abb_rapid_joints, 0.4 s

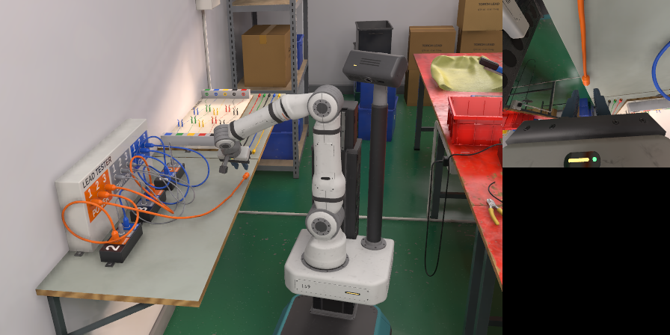R joints 92 -5 123 -44 68 -73, -94 -346 72, -65 0 -76, 1 -100 0, 27. Torso joints 228. Base. Camera 1663 315 897, -86 -31 -41, -31 95 -5
MoveAbsJ [91.7,-5.4,122.9,-44.0,68.2,-72.9], vmax, fine, tool0;
g_MoveTo 27.0;
Set_torso [227.8];
Set_base [0.0,0.0,0.0];

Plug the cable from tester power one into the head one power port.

MoveAbsJ [96.7,-2.8,126.1,-47.2,60.7,-72.0], vmax, fine, tool0;
Set_base [-0.1,0.0,0.0];
